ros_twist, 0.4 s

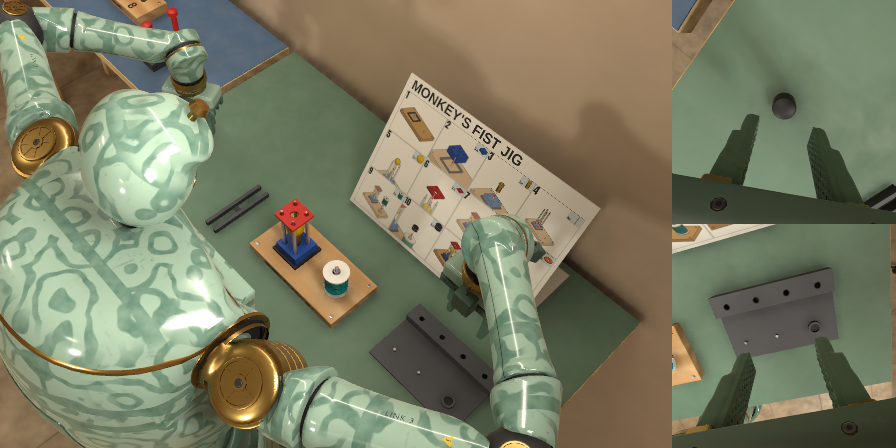R 400 -323 197, -1 1 -100, -2 -100 -1, 52. L 388 395 58, -2 -1 -100, 49 -87 0, 43. Base. Camera -84 -532 1158, 39 41 -83, 73 -68 1

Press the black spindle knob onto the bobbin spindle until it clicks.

right_twist: {linear: {x: 0.000, y: 0.000, z: 0.000}, angular: {x: 0.00, y: 0.00, z: 0.00}}
right_gripper: {position: 0.052}
left_twist: {linear: {x: -0.001, y: 0.003, z: -0.018}, angular: {x: 0.00, y: 0.00, z: 0.00}}
left_gripper: {position: 0.043}
cmd_vel: {linear: {x: 0.000, y: 0.000}, angular: {z: 0.000}}
